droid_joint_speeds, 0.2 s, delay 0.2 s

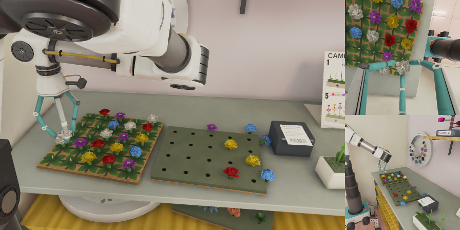R joints 56 21 -86 119 58 -98 -61, 396 52 123, 0 0 -100, -91 41 0, 46, tips 0 -29 199, 25 15 200, -25 15 199. Torso joints 460. Base. Camera -250 -329 604, 85 7 -52, 9 -100 1

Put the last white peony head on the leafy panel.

[-0.11, 0.00, -0.12, -0.16, -0.16, 0.17, -0.07, 0.75, 0.000, 0.000, 0.000, 0.000, 0.000, 0.000, 0.000, 0.000, 0.000, 0.000, 0.000, 0.000, 0.00]
